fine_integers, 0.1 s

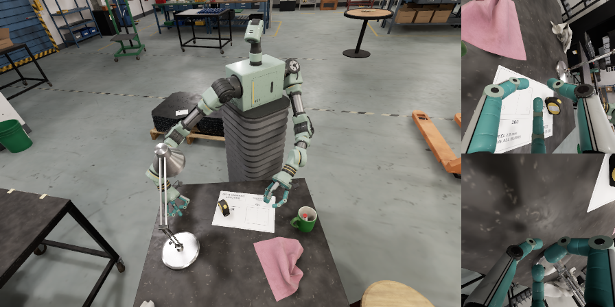R 310 -645 888, 47 11 -87, 87 11 48, 10, tips 0 0 146, 17 9 109, -17 9 109. L 539 -280 980, 26 -83 -50, 15 -48 87, 35, tips 0 26 147, 22 -13 147, -22 -13 147. Camera 1009 -691 1819, -67 34 -66, 50 87 -6
31041,-64528,88805,18317,21012,5868,960,0,25,14638,1654,941,10854,-1659,950,10871,53882,-27978,97985,20748,3194,1784,3481,0,2551,14668,2207,-1295,14677,-2162,-1280,14669

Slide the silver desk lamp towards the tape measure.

31240,-66168,88623,15699,22341,5109,948,0,21,14635,1610,977,10801,-1666,960,10864,53882,-27973,97975,20748,3186,1782,3455,0,2498,14667,2213,-1308,14672,-2167,-1293,14664
